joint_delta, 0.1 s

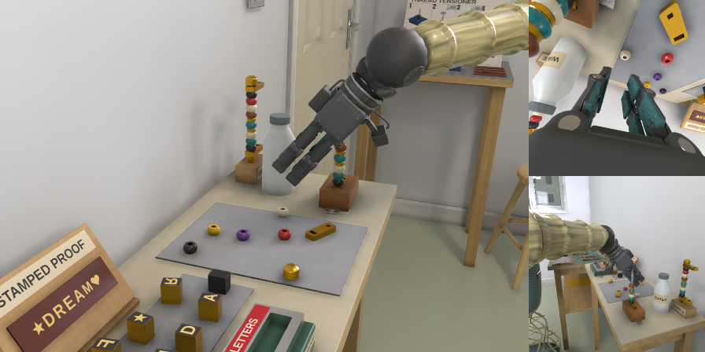R joints 134 66 56 133 -107 -62 61, 660 -258 93, 62 11 -78, -18 98 0, 30. Torso joints 459. Camera 327 519 399, 41 -83 -36, -89 -45 2

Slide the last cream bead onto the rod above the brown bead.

R462482502485465521519500 T501
